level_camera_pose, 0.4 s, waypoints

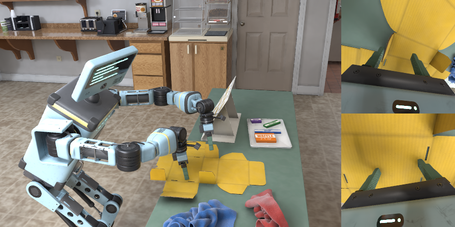R 27 936 1428, 16 99 1, 7 0 -100, 99. L 164 873 1555, 11 96 -25, -3 -25 -97, 72. Base. Camera 952, -2 40 92, 100 5 0
R507734607516599501507500400099 L541718639511596475497475403072 B500500500

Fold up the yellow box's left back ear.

R507737607515599501507500400100 L539721628507586450490450414072
